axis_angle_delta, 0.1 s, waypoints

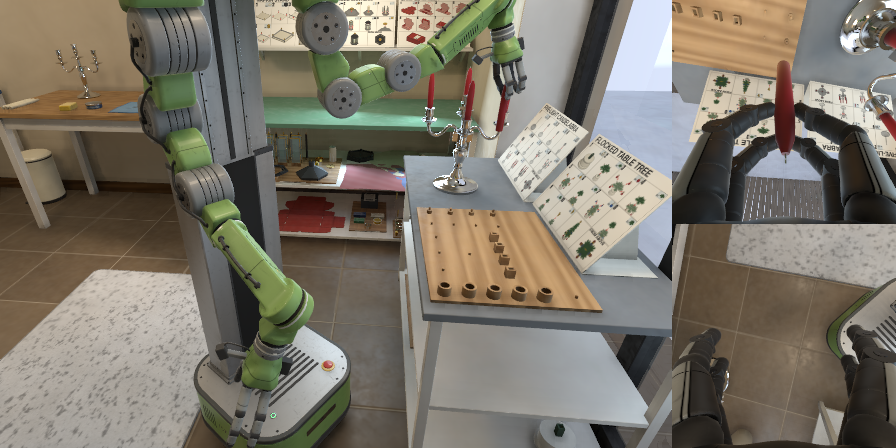R 340 -328 678, -20 -34 -92, -75 66 -8, 126, tips 18 -74 147, 18 74 147, -18 74 147, -18 -74 147. L 416 636 1137, 25 23 -94, -68 73 0, 16, tips 19 16 146, 18 -16 146, -18 -6 143, -18 7 143. Base. Camera 816 -596 1379, -57 66 -49, 76 65 -1

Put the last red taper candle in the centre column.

right position: 0.0 0.0 0.0; rotation: -0.02 0.03 -1.00 0.7; thumb: 0.0 0.0 0.0; index: 0.0 0.0 0.0; middle: 0.0 0.0 0.0; ring: 0.0 0.0 0.0
left position: -3.8 4.0 2.0; rotation: 0.12 0.20 0.97 2.2; gripper: 0.1; thumb: 0.0 -0.8 -0.3; index: 0.0 1.1 -0.4; middle: 0.0 0.4 -0.2; ring: 0.0 -0.4 -0.2
base: 0.0 0.0 0.0
